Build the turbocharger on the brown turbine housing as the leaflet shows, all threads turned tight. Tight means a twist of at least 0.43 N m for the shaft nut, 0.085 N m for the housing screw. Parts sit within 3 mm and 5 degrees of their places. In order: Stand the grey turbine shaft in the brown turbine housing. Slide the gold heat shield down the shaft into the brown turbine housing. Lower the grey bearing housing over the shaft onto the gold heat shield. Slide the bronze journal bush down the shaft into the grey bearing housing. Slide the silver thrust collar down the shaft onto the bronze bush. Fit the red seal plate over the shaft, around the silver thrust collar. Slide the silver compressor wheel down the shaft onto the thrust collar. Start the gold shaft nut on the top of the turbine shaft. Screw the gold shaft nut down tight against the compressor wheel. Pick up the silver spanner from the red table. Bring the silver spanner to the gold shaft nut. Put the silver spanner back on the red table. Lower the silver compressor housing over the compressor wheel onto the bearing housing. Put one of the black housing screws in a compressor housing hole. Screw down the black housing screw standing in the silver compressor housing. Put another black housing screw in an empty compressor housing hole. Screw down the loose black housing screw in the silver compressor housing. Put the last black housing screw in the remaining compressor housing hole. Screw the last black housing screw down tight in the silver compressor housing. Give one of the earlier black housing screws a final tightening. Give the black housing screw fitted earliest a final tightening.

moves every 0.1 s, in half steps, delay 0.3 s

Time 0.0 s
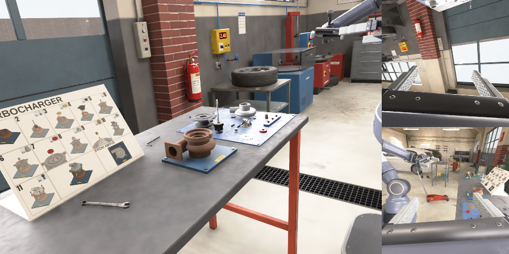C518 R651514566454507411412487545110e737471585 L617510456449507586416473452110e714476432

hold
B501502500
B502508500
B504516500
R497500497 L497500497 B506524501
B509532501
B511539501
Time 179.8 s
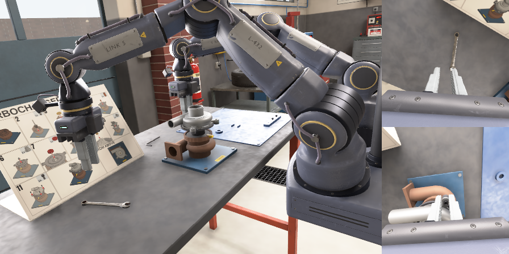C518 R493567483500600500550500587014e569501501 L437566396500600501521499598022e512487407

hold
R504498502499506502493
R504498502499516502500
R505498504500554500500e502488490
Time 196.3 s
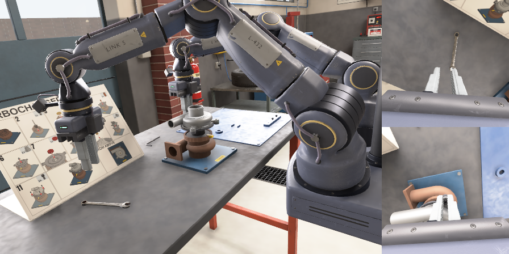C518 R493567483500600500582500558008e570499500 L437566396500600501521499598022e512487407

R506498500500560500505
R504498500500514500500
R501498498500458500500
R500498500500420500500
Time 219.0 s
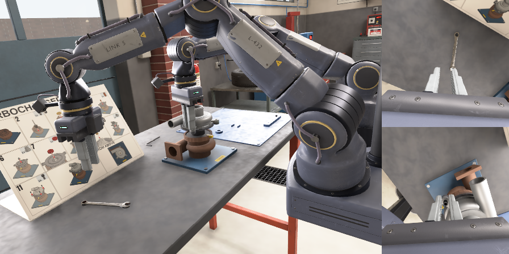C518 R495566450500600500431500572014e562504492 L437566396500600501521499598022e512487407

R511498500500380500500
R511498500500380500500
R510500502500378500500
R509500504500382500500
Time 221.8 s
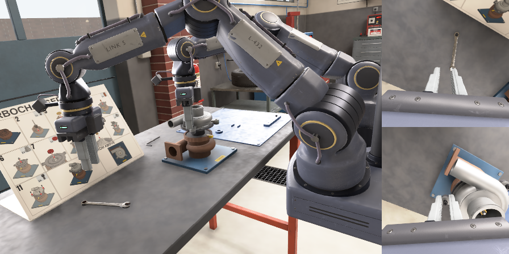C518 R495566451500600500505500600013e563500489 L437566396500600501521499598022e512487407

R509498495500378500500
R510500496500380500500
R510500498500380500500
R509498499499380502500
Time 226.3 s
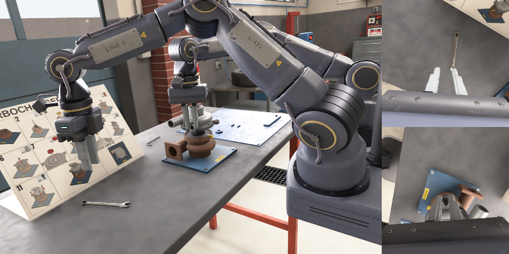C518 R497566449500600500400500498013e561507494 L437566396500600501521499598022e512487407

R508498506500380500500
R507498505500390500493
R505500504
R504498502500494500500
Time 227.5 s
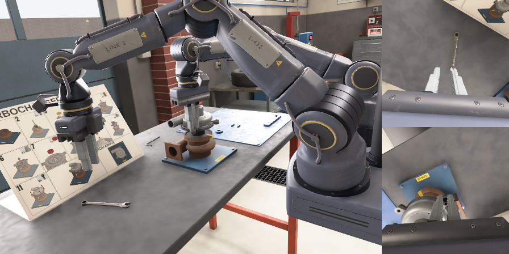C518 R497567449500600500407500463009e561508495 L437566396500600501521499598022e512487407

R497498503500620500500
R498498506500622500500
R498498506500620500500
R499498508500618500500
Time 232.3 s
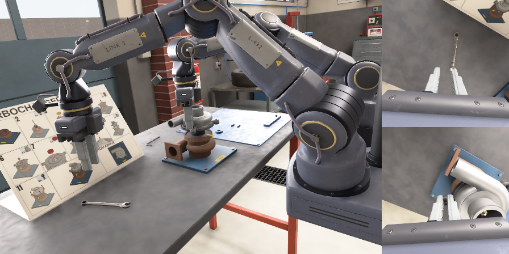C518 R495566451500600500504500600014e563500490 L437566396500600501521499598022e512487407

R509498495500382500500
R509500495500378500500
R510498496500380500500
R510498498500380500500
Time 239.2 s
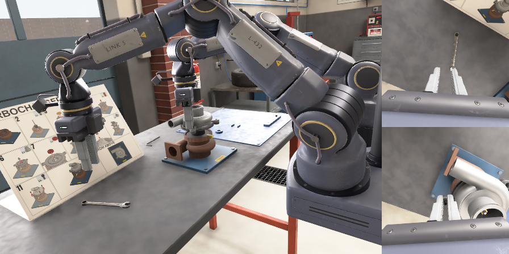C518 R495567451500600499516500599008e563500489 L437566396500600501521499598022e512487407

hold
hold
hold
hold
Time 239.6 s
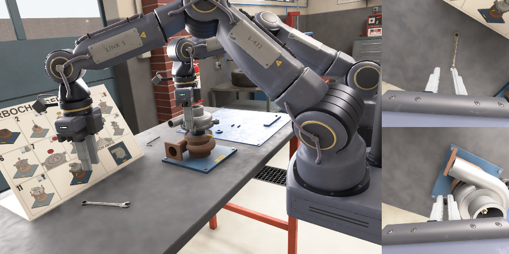C518 R495567451500600500516500599008e563500489 L437566396500600501521499598022e512487407

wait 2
R504496500500490500505
R504496500500474500500
R503496497500438500500
R504496495500404500500
R506498492500384500500
R508500492500380500500
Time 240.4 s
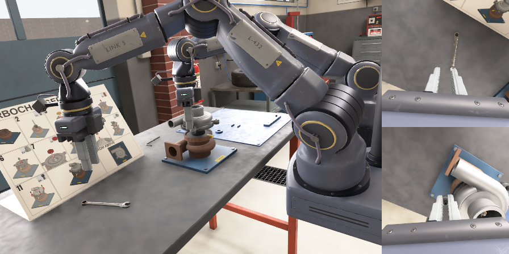C518 R495566451500600500496500600013e563500490 L437566396500600501521499598022e512487407

R507500494500380500500
R508500497500380500500
R510498498500378500500
R512498498500378500500
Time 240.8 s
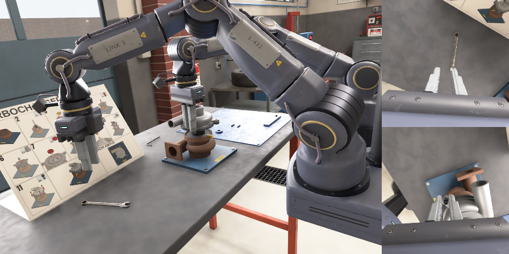C518 R496566450500600500425500566013e562504492 L437566396500600501521499598022e512487407

R511498500500380500500
R511500500500380500500
R509498504500380500500
R509498504500378500500
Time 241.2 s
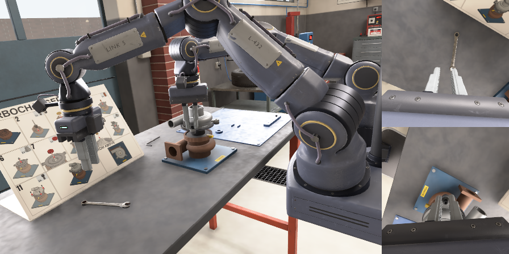C518 R497566449500600500401500487013e561507495 L437566396500600501521499598022e512487407

R508498506500382500500
R506500507500390500493
R505500504500436500500
R504498500500494500500
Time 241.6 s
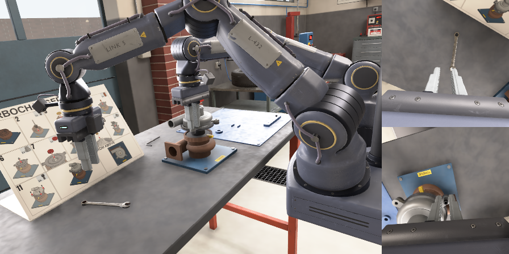C518 R498566450500600500444500417013e561511497 L437566396500600501521499598022e512487407

R502498496500556500500
R500498496500598500500
R498498495500618500500
R497498497500618500500
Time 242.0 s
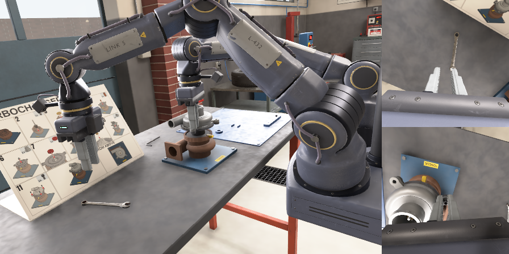C518 R498566450500600500455500411009e561511498 L437566396500600501521499598022e512487407

R496498498500618500500
R496498498500620500500
R496498500500622500500
R495498502500622500500
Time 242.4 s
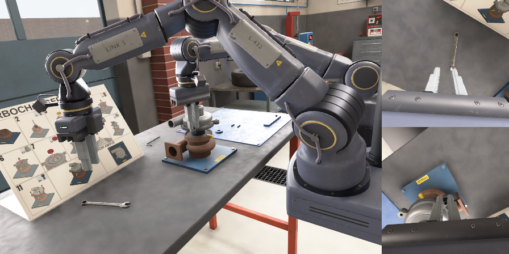C518 R497566449500600500404500472009e561508495 L437566396500600501521499598022e512487407

R496498505500620500500
R496498505500620500500
R498496506500620500500
R499496508500622500500
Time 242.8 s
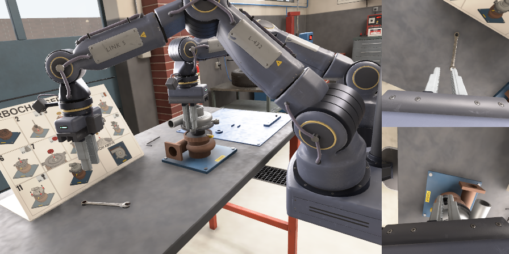C518 R496566449500600500416500554009e562504492 L437566396500600501521499598022e512487407

R501496509502622501500
R501496507502612501505
R502496505
R504496502500504500500
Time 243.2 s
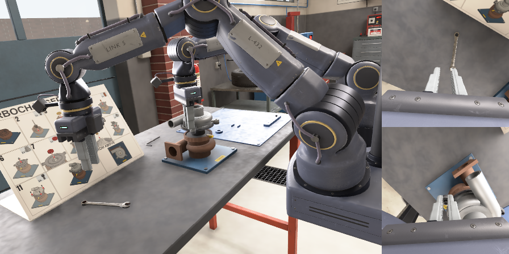C518 R495566451500600500484501599009e563501490 L437566396500600501521499598022e512487407

R503496497500444500500
R504498495500404500500
R505500493500382500500
R507500494500380500500
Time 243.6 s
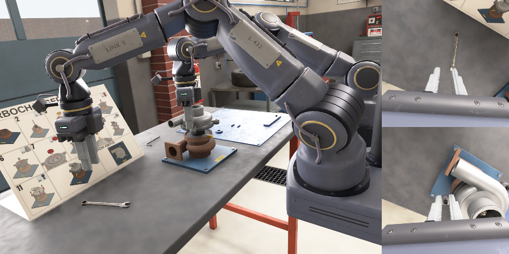C518 R495566451500600500497500600014e563500490 L437566396500600501521499598022e512487407

R509498495500382500500
R509500495500380500500
R510500496500380500500
R510498498499378502500
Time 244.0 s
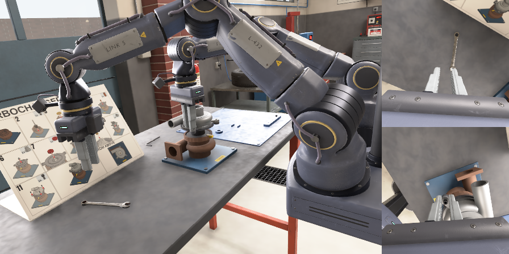C518 R496566450500600500424500565014e562504492 L437566396500600501521499598022e512487407

R511498500499380502500
R510498502500380500500
R509500504500380500500
R509498504500380500500
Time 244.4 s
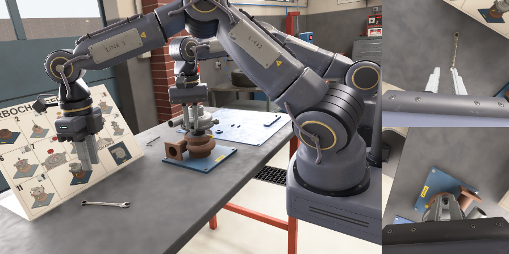C518 R497566449500600500401500487014e561507495 L437566396500600501521499598022e512487407

R508498506500382500500
R508498508500390500500
R505500504500426500500
R504498502
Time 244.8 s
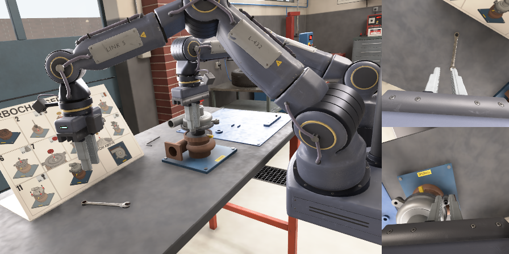C518 R498566450500600500444500417014e561511497 L437566396500600501521499598022e512487407

hold
R504498502500500500500
hold
hold
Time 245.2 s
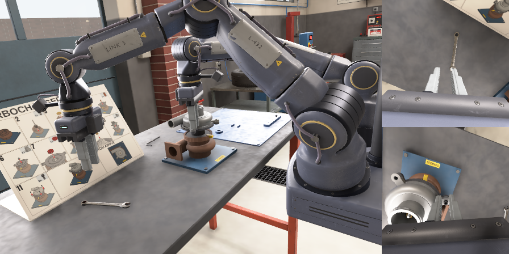C518 R499566450500600500474500404014e561512498 L437566396500600501521499598022e512487407

hold
hold
R503500499
hold
hold
R502500501
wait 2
R503498499500510500493
R503498499500526500500
R502498496500562500500
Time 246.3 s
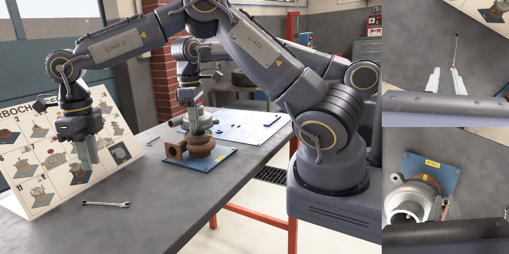C518 R499567450500600500473500404014e561512498 L437566396500600501521499598022e512487407

R500498496502596501500
R498498495502614501500
R497498497499620502500
R497498497499622502497
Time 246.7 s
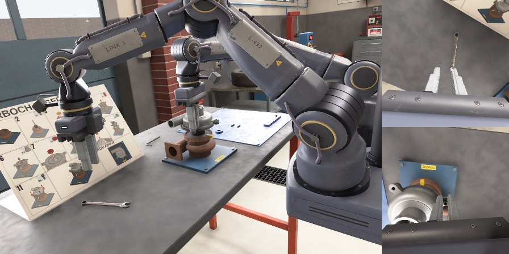C518 R498567450501600500439500421008e561510497 L437566396500600501521499598022e512487407

R496498498500620500500
R496498500500620500500
R495498502500618500500
R497498503500620500500
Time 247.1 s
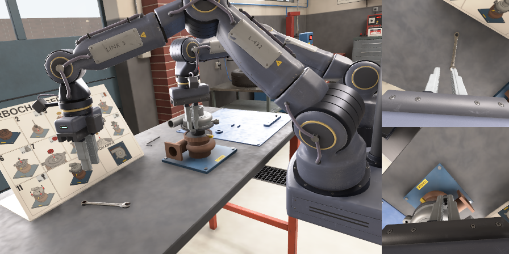C518 R497567449500600500400500494008e561507494 L437566396500600501521499598022e512487407

R498496506500618500500
R498496506500618500500
R500496506500622500500
R501496507500620500500
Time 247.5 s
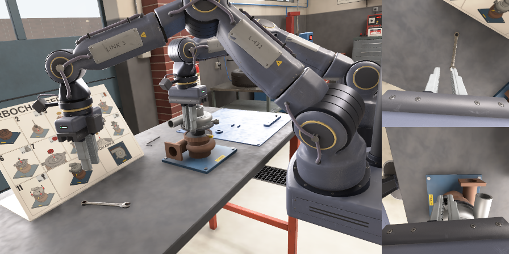C518 R496567450500600500428500570008e562504492 L437566396500600501521499598022e512487407

R501496507500612500505
R502496505502570501500
R504496502502518501500
R503496499500462500500
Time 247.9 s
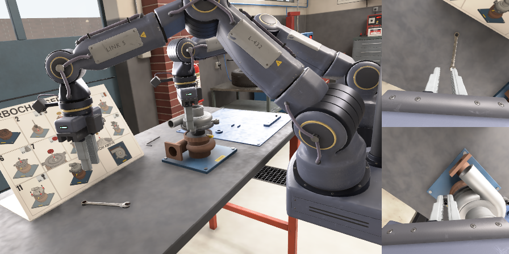C518 R495567451500600499503501600008e563500490 L437566396500600501521499598022e512487407

R503498497500426500500
R504500495500408500500
R505500493500404500500
R507500494500402500500
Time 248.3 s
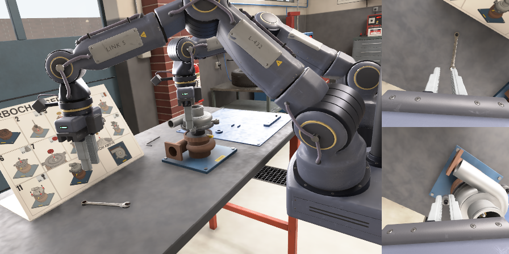C518 R495566451500600500489500599013e563501490 L437566396500600501521499598022e512487407

R506498496500408500493
R505498498500446500500
R504498502500490500500
R501498503500538500500
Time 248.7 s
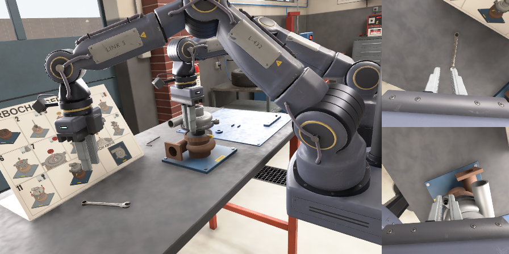C518 R496567449500600500429500571013e562504492 L437566396500600501521499598022e512487407

R500498504500574500500
R500498504500594500500
R500500506500598500500
R502500505502596501500
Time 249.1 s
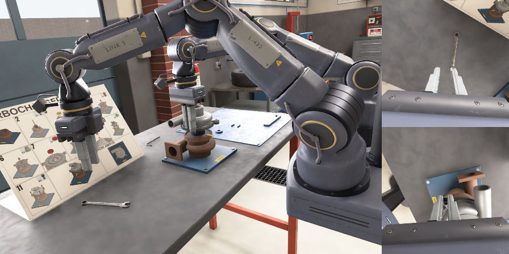C518 R495566450500600500443500582008e562503491 L437566396500600501521499598022e512487407

R502500505502586501506
hold
R502500501500500500500
R503500497500444500500
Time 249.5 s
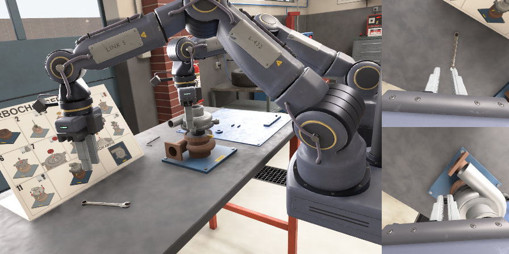C518 R495566451500600500505500600008e563500489 L437566396500600501521499598022e512487407

R504498495500406500500
R507498494499386502500
R507498494499384502500
R509498495500384500500
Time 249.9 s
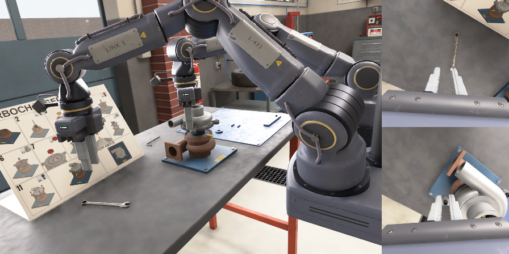C518 R495567451500600500478500598014e562502490 L437566396500600501521499598022e512487407

R509498495500382500500
R510498498500382500500
R509498499500382500500
R508500501500384500500
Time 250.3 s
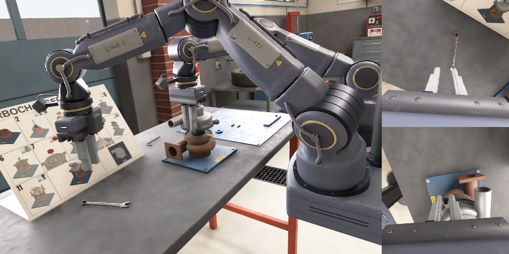C518 R496567449500600500414500551014e562505493 L437566396500600501521499598022e512487407

R510500502500382500500
R509498504500384500500
R507498503500384500500
R507498503500384500500
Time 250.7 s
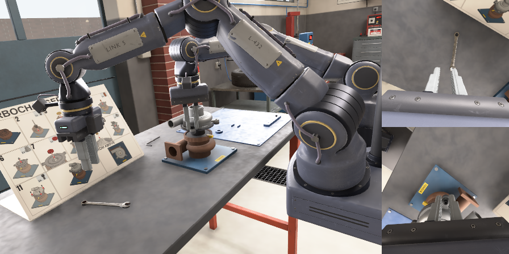C518 R497567449500600500404500472014e561508495 L437566396500600501521499598022e512487407

R507500505500392500500
R505498504500430500500
R504498502500470500500
hold
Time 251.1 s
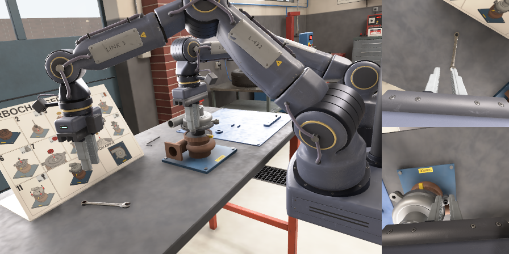C518 R498567450500600500453500411014e561512498 L437566396500600501521499598022e512487407

hold
R502498501500512500486
R502498501499526502500
R501498498499560502500
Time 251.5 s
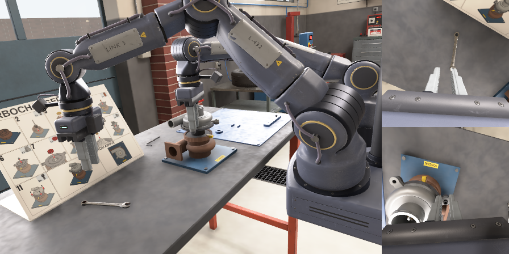C518 R498567450500600500466500406014e560512498 L437566396500600501521499598022e512487407

R500498496500590500500
R498498495500608500500
R499498497500612500500
R498498499500614500500
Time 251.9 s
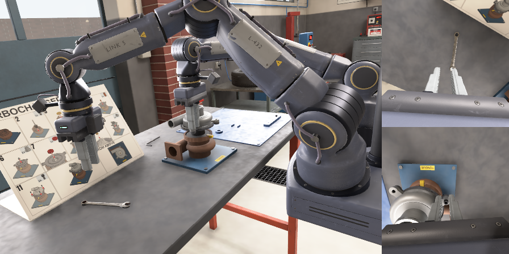C518 R498567450500600500433500426009e561510497 L437566396500600501521499598022e512487407

R498498499500612500500
R497498501500612500500
R497498501500612500500
R498498504500612500500
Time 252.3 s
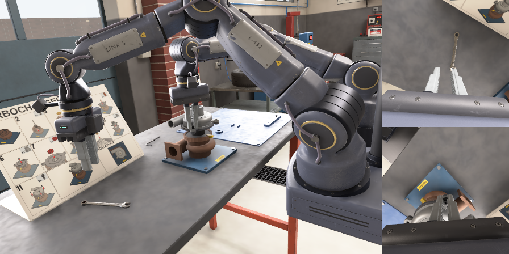C518 R497567449500600500400500495008e561507495 L437566396500600501521499598022e512487407

R498498504500612500500
R500498504500612500500
R500498504500612500500
R502498505500612500500
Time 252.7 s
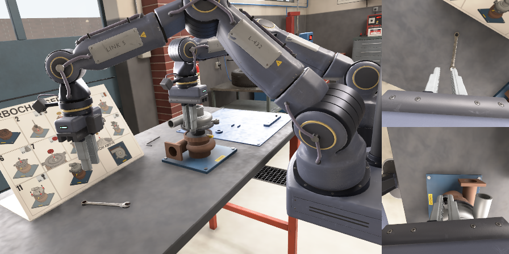C518 R496567450500600500427500568008e562504492 L437566396500600501521499598022e512487407

R502498505500606500500
R503498503500568500500
R504498502500528500500
hold
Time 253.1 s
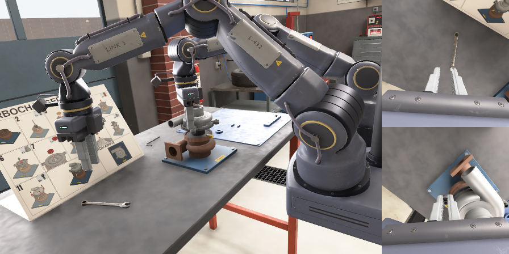C518 R495567451500600500495500600008e563500490 L437566396500600501521499598022e512487407

hold
R502498501500500500512
R503498499
hold
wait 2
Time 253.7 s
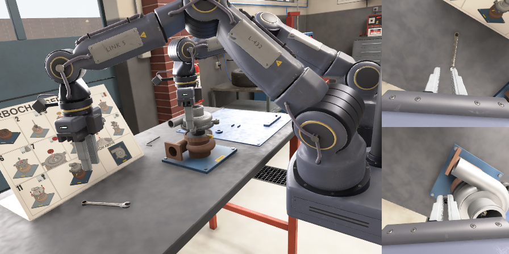C518 R495567451500600500508500600008e563500490 L437566396500600501521499598022e512487407

hold
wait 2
R504470502
R506440502500498500500
R510408508500494500500
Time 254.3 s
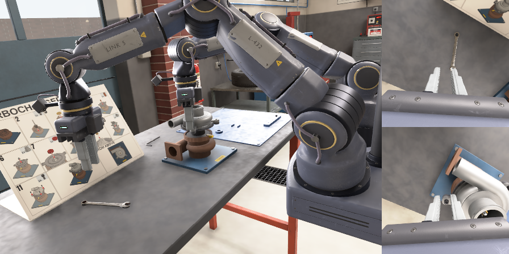C518 R495567451500600500508500600020e563500490 L437566396500600501521499598022e512487407

R521400517500486500500
R541422541500470500500
R564456564500452500500
R579492581500442500500
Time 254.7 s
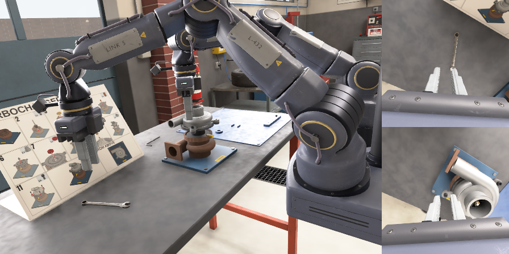C518 R496554452500600500505500600020e567495489 L437566396500600501521499598022e512487407

R583512582500438500500
R581522581500438500500e574498583
R581524581500436500500
R581524581500438500500
